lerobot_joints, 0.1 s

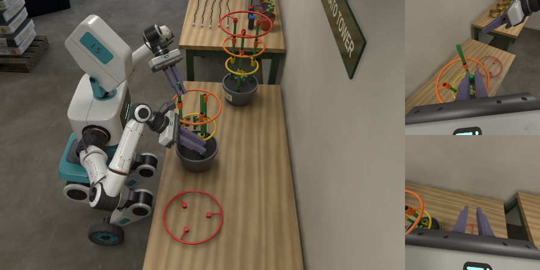R joints 117 65 -65 113 -97 97 46, 490 -316 421, 77 0 -64, 0 -100 0, 25. L joints 119 25 -61 102 -80 83 36, 404 -48 450, 44 -57 -69, -79 -61 0, 13. Torso joints 116. Base. Camera 507 -1111 1333, -1 68 -73, 100 1 -1
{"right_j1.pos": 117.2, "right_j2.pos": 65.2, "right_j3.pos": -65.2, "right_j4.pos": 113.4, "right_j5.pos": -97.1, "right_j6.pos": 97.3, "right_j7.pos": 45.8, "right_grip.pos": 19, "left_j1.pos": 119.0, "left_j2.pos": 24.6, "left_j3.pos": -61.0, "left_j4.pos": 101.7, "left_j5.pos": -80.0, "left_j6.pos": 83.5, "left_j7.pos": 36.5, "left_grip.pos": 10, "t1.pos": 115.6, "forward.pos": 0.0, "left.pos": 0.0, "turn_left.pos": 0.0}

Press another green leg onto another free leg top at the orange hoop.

{"right_j1.pos": 117.2, "right_j2.pos": 65.3, "right_j3.pos": -65.2, "right_j4.pos": 113.5, "right_j5.pos": -97.2, "right_j6.pos": 97.2, "right_j7.pos": 45.8, "right_grip.pos": 19, "left_j1.pos": 118.6, "left_j2.pos": 24.8, "left_j3.pos": -61.2, "left_j4.pos": 102.6, "left_j5.pos": -80.4, "left_j6.pos": 83.1, "left_j7.pos": 36.8, "left_grip.pos": 0, "t1.pos": 115.7, "forward.pos": -0.1, "left.pos": 0.0, "turn_left.pos": 0.0}
